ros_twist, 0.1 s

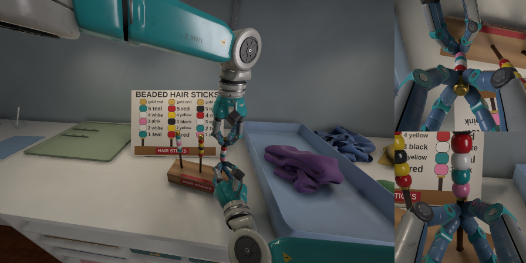R 467 -78 99, 100 8 1, 6 -71 -70, 4, tips 0 -8 121, 9 0 123, 0 9 122, -9 0 122. L 475 -78 195, 0 0 -100, -61 79 0, 11, tips 0 13 122, 11 0 122, 0 -12 121, -13 0 122. Base. Head 0 30. Camera 167 0 401, 87 0 -50, 0 -100 0

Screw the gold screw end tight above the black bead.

right_twist: {linear: {x: 0.000, y: 0.000, z: 0.000}, angular: {x: 0.00, y: 0.00, z: 0.00}}
right_gripper: {position: 0.000}
right_thumb: {thumb_x: 0.000, thumb_y: 0.000, thumb_z: 0.000}
right_index: {index_x: 0.000, index_y: 0.000, index_z: 0.000}
right_middle: {middle_x: 0.000, middle_y: 0.000, middle_z: 0.000}
right_ring: {ring_x: 0.000, ring_y: 0.000, ring_z: 0.000}
left_twist: {linear: {x: -0.004, y: 0.001, z: 0.006}, angular: {x: 0.00, y: 0.00, z: 0.00}}
left_gripper: {position: 0.000}
left_thumb: {thumb_x: 0.000, thumb_y: 0.028, thumb_z: 0.015}
left_index: {index_x: 0.036, index_y: 0.000, index_z: 0.014}
left_middle: {middle_x: 0.000, middle_y: -0.037, middle_z: 0.017}
left_ring: {ring_x: -0.028, ring_y: 0.000, ring_z: 0.012}
cmd_vel: {linear: {x: 0.000, y: 0.000}, angular: {z: 0.00}}
head: {pan: 0.00, tilt: 0.00}
